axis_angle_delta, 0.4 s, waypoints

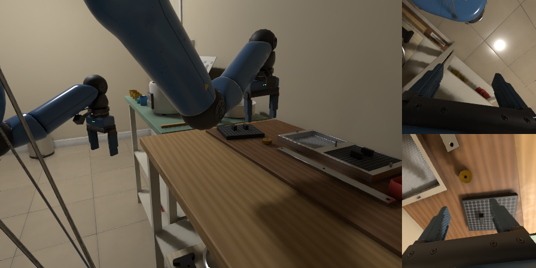R 639 -220 955, 14 0 -99, -77 63 -11, 76. L 345 240 819, 0 0 -100, -9 100 0, 94. Base. Camera -90 -515 1150, 76 56 -32, 60 -80 1

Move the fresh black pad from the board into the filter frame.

right position: 1.7 7.7 -1.0; rotation: 0.05 0.97 -0.22 7.3
left position: 0.0 0.0 0.0
base: 0.0 0.0 0.0
